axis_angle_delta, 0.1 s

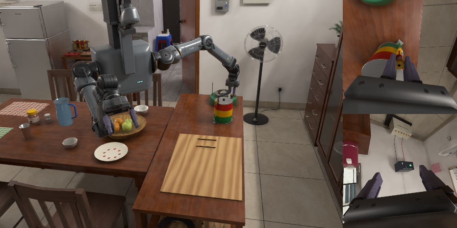R 674 -224 567, 78 0 -62, 0 100 0, 94. L -54 848 192, 0 0 -100, 78 62 0, 23. Base. Camera 1670 -490 1144, -80 38 -46, 44 90 -3

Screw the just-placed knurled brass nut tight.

right position: 0.0 0.0 0.0
left position: 0.5 0.2 -0.3; rotation: 0.02 0.00 -1.00 29.5; gripper: 0.0
base: 0.0 0.0 0.0
